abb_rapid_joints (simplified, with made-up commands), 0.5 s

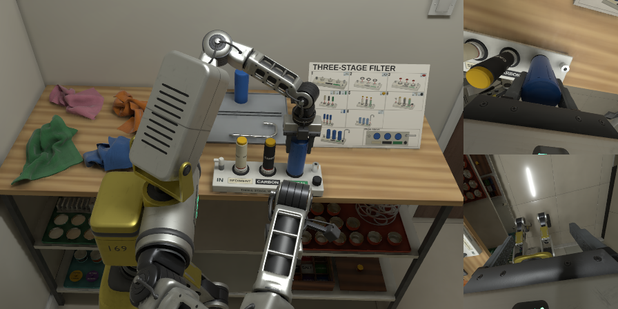R joints 132 44 -94 117 -52 98 -105, 309 -144 1112, 0 0 -100, 0 -100 0, 110. L joints -25 128 18 106 -59 71 114, 404 348 990, 1 0 -100, 100 -4 1, 55. Torso joints 365. Base. Camera 196 -675 1938, 0 72 -69, 100 1 1
T_ROB_R: MoveAbsJ [131.7,43.8,-94.2,117.5,-51.8,97.8,-104.8], v10, fine, tool0;
T_ROB_R: g_MoveTo 110.0;
T_ROB_L: MoveAbsJ [-24.7,128.2,18.3,106.4,-59.0,70.6,113.6], v10, fine, tool0;
T_ROB_L: g_MoveTo 55.1;
Set_torso [364.8];
Set_base [0.0,0.0,0.0];

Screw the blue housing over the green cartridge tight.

T_ROB_R: MoveAbsJ [131.7,43.9,-94.2,117.5,-51.8,97.8,-104.8], v10, fine, tool0;
T_ROB_L: MoveAbsJ [-28.2,122.7,25.7,106.8,-64.3,75.7,62.1], v60, fine, tool0;
T_ROB_L: g_MoveTo 50.2;
Set_base [0.2,0.0,0.0];
